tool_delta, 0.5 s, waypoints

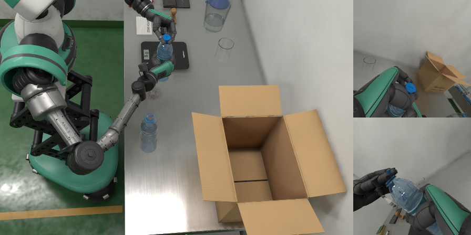R 43 955 896, -8 7 99, 100 -4 9, 15, tips 16 28 121, 20 61 121, 4 56 120, -12 66 122, -28 76 109. L 49 854 848, 15 41 -90, -99 -1 -17, 2, tips 19 -36 122, 17 -58 122, 6 -49 65, -10 -42 56, -22 -42 51. Camera 1126, 9 85 52, 99 -10 0

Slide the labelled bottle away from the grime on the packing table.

R498501497500501501485t504544478i500481494m500501500r500497499l501496500 L503505496458500520498t506453465i511546463m500503501r500500500l500500500
